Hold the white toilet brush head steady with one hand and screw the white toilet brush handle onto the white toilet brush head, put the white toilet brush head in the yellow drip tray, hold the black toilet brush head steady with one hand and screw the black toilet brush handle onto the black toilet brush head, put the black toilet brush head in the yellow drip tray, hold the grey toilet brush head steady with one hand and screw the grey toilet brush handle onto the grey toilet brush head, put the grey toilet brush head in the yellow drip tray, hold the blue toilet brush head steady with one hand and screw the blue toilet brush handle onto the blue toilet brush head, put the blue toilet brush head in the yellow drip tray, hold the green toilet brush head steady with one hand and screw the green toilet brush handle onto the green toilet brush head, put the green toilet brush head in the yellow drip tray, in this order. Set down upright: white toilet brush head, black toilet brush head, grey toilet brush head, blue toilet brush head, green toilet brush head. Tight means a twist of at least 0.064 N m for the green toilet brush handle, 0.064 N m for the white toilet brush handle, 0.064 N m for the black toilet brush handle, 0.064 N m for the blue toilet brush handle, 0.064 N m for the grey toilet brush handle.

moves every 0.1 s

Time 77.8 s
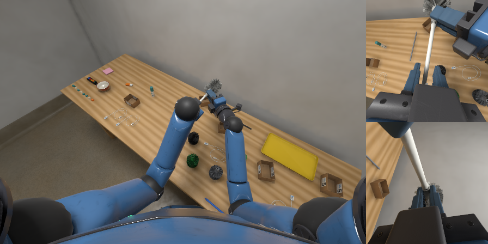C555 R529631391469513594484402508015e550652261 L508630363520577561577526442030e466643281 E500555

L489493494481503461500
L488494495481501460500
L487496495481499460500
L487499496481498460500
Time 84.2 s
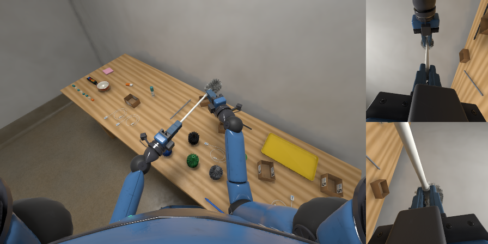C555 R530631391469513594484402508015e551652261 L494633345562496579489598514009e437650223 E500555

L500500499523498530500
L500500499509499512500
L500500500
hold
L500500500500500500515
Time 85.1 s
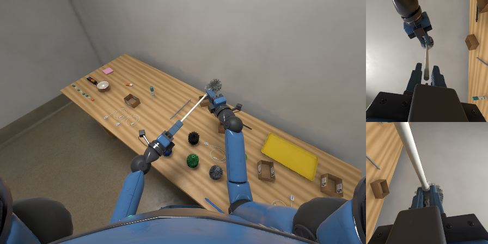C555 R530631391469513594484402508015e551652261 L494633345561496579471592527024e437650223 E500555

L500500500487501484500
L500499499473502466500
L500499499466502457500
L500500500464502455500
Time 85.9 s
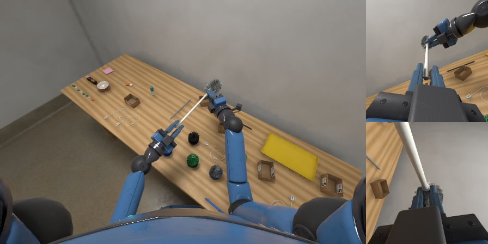C555 R530631391469513594484402508015e551652261 L494634345561496579565559453020e436650223 E500555

L500499500464502455500
L500499499465502455500
L500500499465502454500
L500500500464502454500
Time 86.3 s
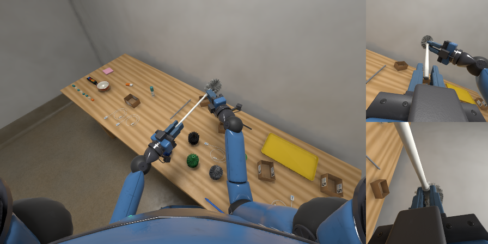C555 R530631391469513594484402508015e551652261 L494633345561496579573463442020e436650223 E500555

L500499500464502454500
L500499500465502454500
L500500500465502455500
L500500500465503455500
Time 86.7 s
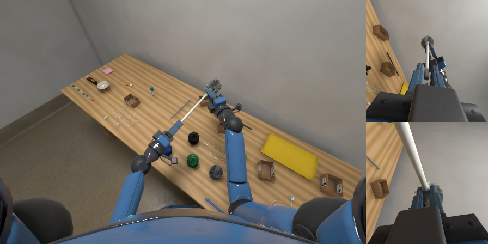C555 R530631391469513594484402508015e551652261 L494633345561497579522405479020e437650223 E500555

L500500500464502454500
L500500499464502454500
L500499499465502454500
L500499500465502454500
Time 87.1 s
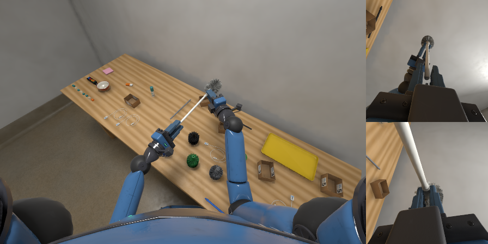C555 R530631391469513594484402508015e551652261 L494633345561496579454417532020e437650223 E500555

L500500500465502455500
L500500500464502455500
L500500500464502454500
L500499500465502454500
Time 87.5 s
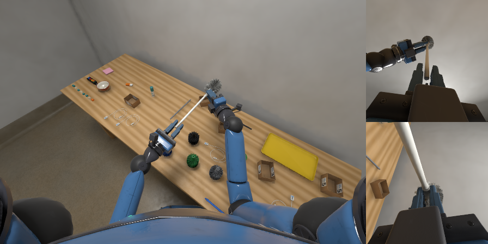C555 R530631391469513594484402508015e551652261 L494633345561496579421493561020e437650223 E500555

L500500499465502455500
L500500499465502456500
L500499500476501470500
L500499500491500489500
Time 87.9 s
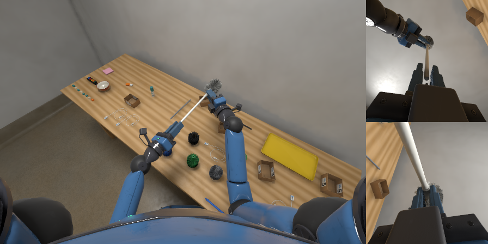C555 R530631391469513594484402508015e551652261 L494633345561497579440564549020e437650223 E500555

L500500500499500498500
hold
hold
L500499500500500500480
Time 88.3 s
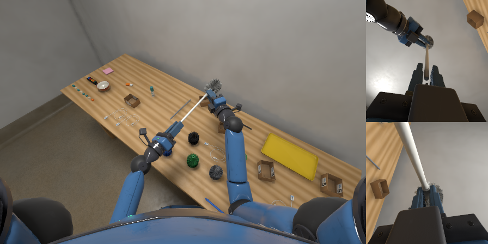C555 R530631391469513594484402508015e551652261 L494633345561496579442565548020e437650223 E500555

hold
hold
hold
L500500499501500501500
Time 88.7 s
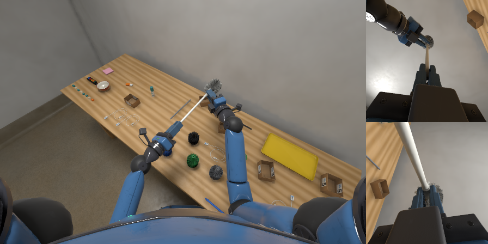C555 R530631391469513594484402508015e551652261 L494633345561496579442565548009e437650223 E500555

L500500499512499516500
L500500500527498535500
L500500500534498544500
L500500500535498545500
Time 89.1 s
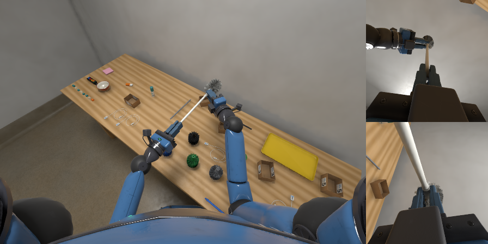C555 R530631391468513594484402508015e551652261 L494633345561496579422515561009e437650223 E500555

L500500500535498546500
L500500500536498546500
L500500500535498546500
L500500500535498546500
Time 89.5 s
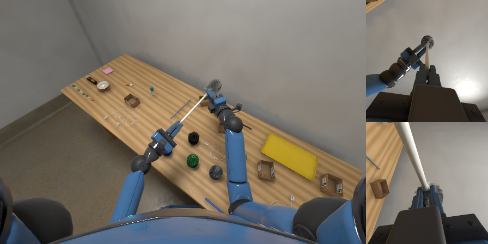C555 R530631391468513594484402508015e551652261 L494633345561496579440433543009e437650223 E500555

L500500500535498546500
L500500500536498546500
L500500500536498546500
L500500500535498546500
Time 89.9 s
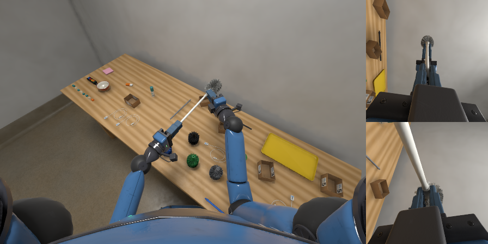C555 R530631391469513594484402508015e551652261 L494633345561496579503400493009e437650223 E500555

L500500500535498546500
L500500500535498545500
L500500500535498545500
L500500500536498546500
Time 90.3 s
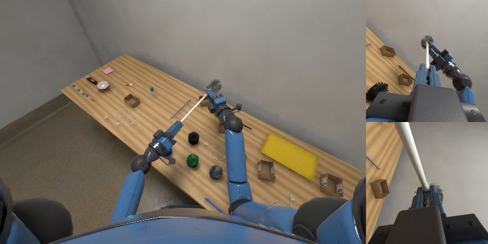C555 R530631391469513594484402508015e551652261 L494633345561496579563442448009e437650223 E500555

L500500500536498546500
L500500500535498546500
L500500500535498546500
L500500500536498546500
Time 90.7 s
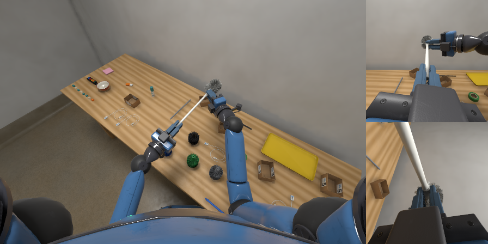C555 R530631391469513594484402508015e551652261 L494633345561496579576528442009e437650223 E500555

L500500500536498546500
L500500500535498545500
L500500499535498545500
L500500499536498546500
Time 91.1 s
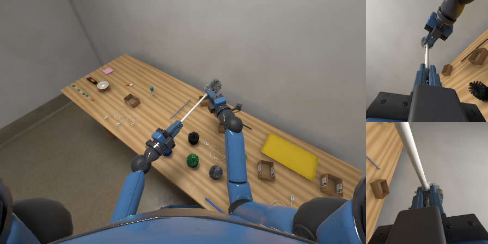C555 R530631391469513594484402508015e551652261 L494633345561496579532592480009e437650223 E500555

L500500500536498546500
L500500500534498544500
L500500500523499530500
L500500500509499512500
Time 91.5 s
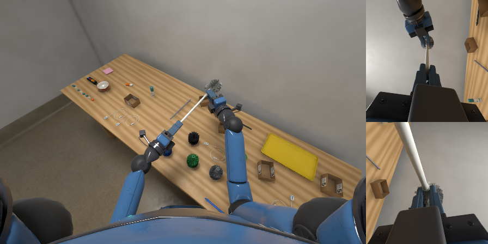C555 R530631391469513594484402508015e551652261 L494633346561496579476594523009e437650223 E500555

hold
hold
L500500500499500500515
L500500500500500500511
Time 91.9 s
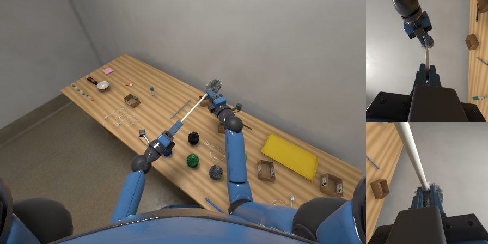C555 R530631391469513594484402508015e551652261 L494633346561496579471592527009e437650223 E500555

L500500500500500500500
hold
hold
hold
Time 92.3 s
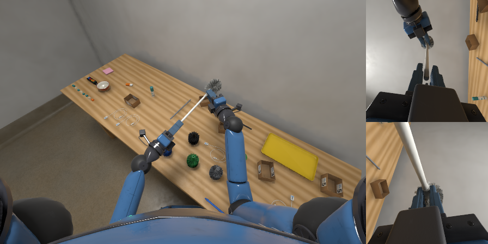C555 R530631391469513594484402508015e551652261 L494633346561496579471592527020e437650223 E500555

L500500499499500499500
L500500499488501484500
L500500500473502465500
L500500500466502457500
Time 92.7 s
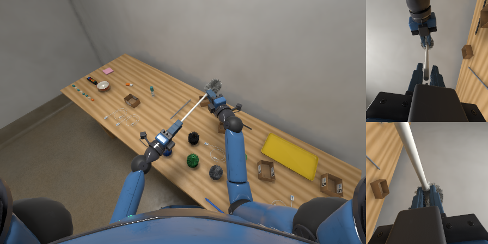C555 R530631391469513594484402508015e551652261 L494633346562496579497600507020e437650223 E500555

L500499500465502455500
L500499500464502454500
L500500500464502454500
L500500499464502455500
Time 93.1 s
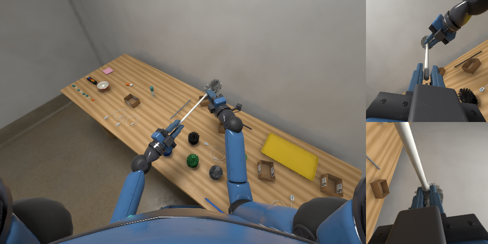C555 R530631391469513594484402508015e551652261 L494633346561496579560568457020e437650223 E500555

L500500499464502455500
L500499500465502454500
L500500500465502454500
L500500500464502455500
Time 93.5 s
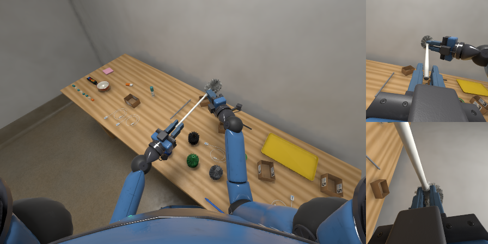C555 R530631391469513594484402508015e551652261 L494633346561496579578485439020e437650223 E500555

L500500500464502454500
L500499500465502454500
L500500499465502455500
L500499499465502454500
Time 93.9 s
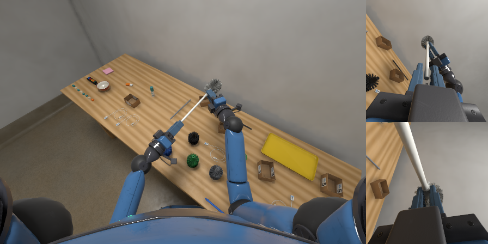C555 R530631391469513594484402508015e551652261 L494633345561496579538414467020e437650223 E500555

L500499500464502454500
L500500500464502454500
L500500500465502454500
L500500500465502454500
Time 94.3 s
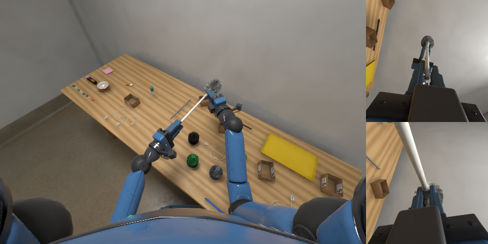C555 R530631391469513594484402508015e551652261 L494633345561496579469407520020e436650223 E500555

L500499500465502455500
L500499500465502455500
L500500500464502454500
L500500500464502454500
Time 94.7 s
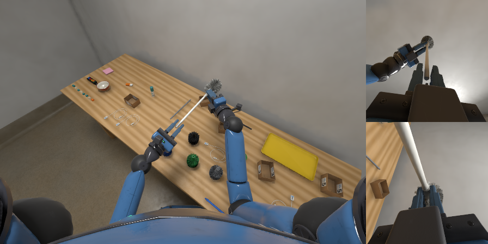C555 R530631391469513594484402508015e551652261 L494633346561497579424471558020e437650223 E500555

L500500499465502454500
L500500499465502454500
L500500500465502456500
L500499500477501470500
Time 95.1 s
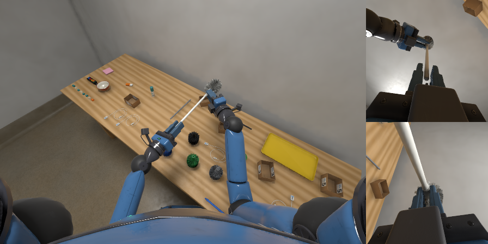C555 R530631391469513594484402508015e551652261 L494633346561497579435555553020e437650223 E500555

L500499500492500489500
L500500500498500498500
hold
hold
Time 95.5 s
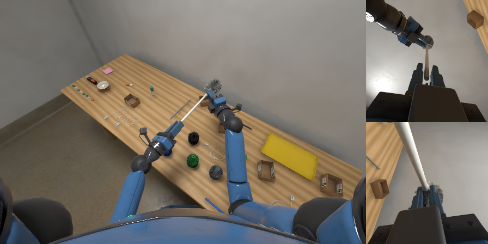C555 R530631391469513594484402508015e551652261 L494633346561496579442566548020e437650223 E500555

L500500499501500501480
hold
hold
hold
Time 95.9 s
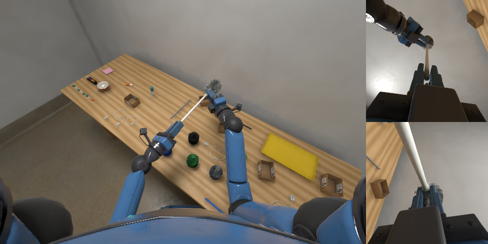C555 R530631391469513594484402508015e551652261 L494633345561496579441565548016e436650223 E500555

hold
hold
L500500500501500501500
L500500500512500515500
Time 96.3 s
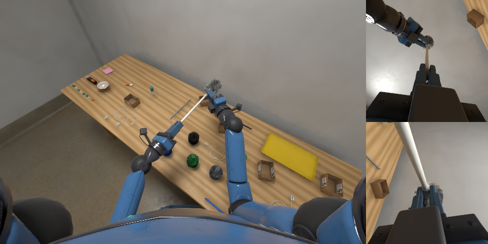C555 R530631391469513594484402508015e551652261 L494633345561496579441564549009e436650223 E500555

L500499500526499534500
L500499500534498544500
L500500500535498546500
L500500500535498545500
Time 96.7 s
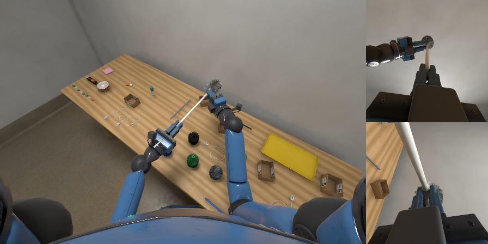C555 R530631391468513594484402508015e551652261 L494633346561496579422482560009e437650223 E500555

L500500500536498546500
L500500500536498546500
L500500500535498546500
L501500500535498546500
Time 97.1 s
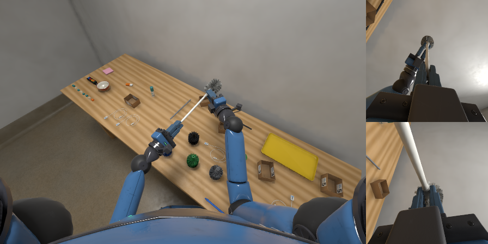C555 R530631391468513594484402508015e551652261 L494633346561496579453418533009e437650223 E500555

L501500500536498546500
L500500500535498546500
L500500500535498546500
L500500500535498546500
